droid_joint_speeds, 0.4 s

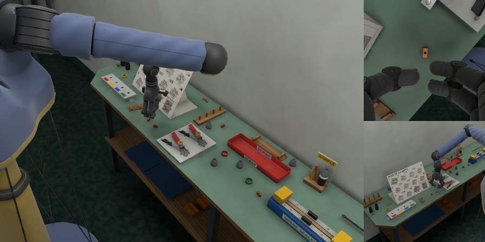R joints 57 69 -85 114 -70 -21 -40, 538 -449 86, -1 0 -100, -99 14 0, 12, tips 0 -18 158, 15 16 160, -15 16 160. Torso joints 912. Base. Camera -801 -862 1163, 77 15 -63, 21 -98 2

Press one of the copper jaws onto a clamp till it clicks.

[-0.11, -0.02, -0.03, -0.12, 0.16, -0.06, -0.14, 0.92, 0.000, 0.000, 0.000, 0.000, 0.000, 0.000, 0.000, 0.000, 0.000, 0.000, 0.000, 0.000, 0.000]
